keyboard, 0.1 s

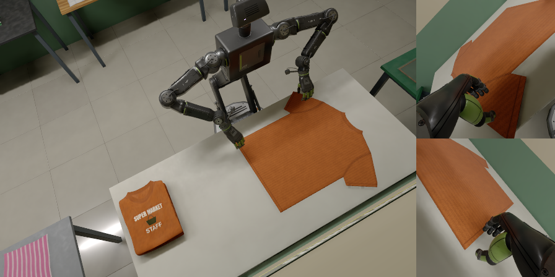R 9 1403 684, 0 100 1, 78 1 -62, 44, tips 15 17 125, 21 77 125, 4 77 125, -12 78 122, -27 80 109. L 437 1417 994, -2 100 0, -30 0 95, 45, tips 15 -17 124, 21 -77 126, 4 -77 125, -12 -78 122, -27 -80 109. Base. Camera 1479, -10 89 45, 99 12 0

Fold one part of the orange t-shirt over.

R> d6 f9 w4 q1 L> a3 f5 w5
